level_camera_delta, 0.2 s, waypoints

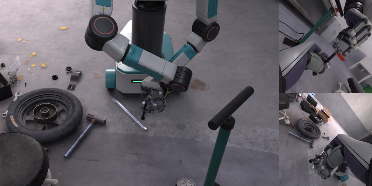R 65 882 993, -10 98 15, -75 -17 64, 13, tips 15 25 122, 15 70 123, 6 36 86, -8 31 78, -18 32 69. L 63 949 1006, -73 2 -68, -68 1 73, 6, tips 15 -37 122, 23 -59 122, 6 -56 122, -8 -29 64, -17 -31 56. Camera 1216, 3 65 76, 100 -4 0

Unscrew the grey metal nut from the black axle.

R499501501496540506507t500494500i500506500m500500500r500500500l500500502 L500500500500500500494t501490496i500504499m500506497r500500499l501500501
